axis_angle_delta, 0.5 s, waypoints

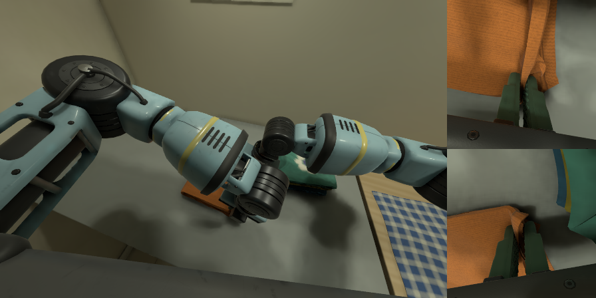R 481 -40 818, 5 26 -96, -32 -91 -26, 9. L 369 -7 819, 20 21 -96, -32 -91 -26, 6. Base. Head 6 49. Camera 206 8 1261, 66 7 -75, 10 -99 0

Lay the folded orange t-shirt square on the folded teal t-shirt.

right position: 0.0 -0.1 0.4; rotation: -0.95 0.27 -0.15 1.4; gripper: 0.7
left position: 0.0 0.0 0.2; rotation: -0.74 0.65 -0.15 1.4; gripper: 0.0
base: 0.0 0.0 0.0
